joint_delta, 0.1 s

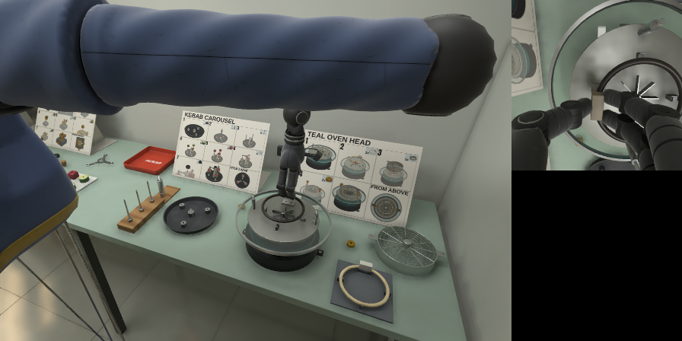R joints 91 73 -107 113 -75 -6 -49, 601 -520 174, -1 1 -100, -100 3 1, 10, tips 0 -16 176, 15 16 178, -15 16 178. Torso joints 914. Base. Camera -155 -699 725, 79 31 -53, 37 -93 0

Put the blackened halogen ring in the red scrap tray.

R523505526521457521584490t500519491i500484493m500483493 B500500500
